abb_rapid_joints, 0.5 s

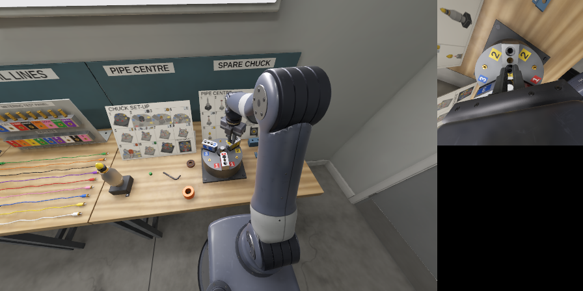R joints -5 31 87 0 63 45, 500 39 153, -1 0 -100, -64 -76 1, 14. Torso joints 538. Base. Head -5 50. Camera 16 147 699, 64 -6 -77, -9 -100 0
MoveAbsJ [-4.9,30.9,87.1,0.2,62.6,44.9], vmax, fine, tool0;
g_MoveTo 13.6;
Set_torso [538.1];
Set_base [0.0,0.0,0.0];
Set_head [-5.1,50.1];

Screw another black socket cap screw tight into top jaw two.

MoveAbsJ [-4.9,30.9,87.2,-0.1,62.0,114.2], vmax, fine, tool0;
g_MoveTo 0.3;
Set_base [0.1,-0.1,0.0];
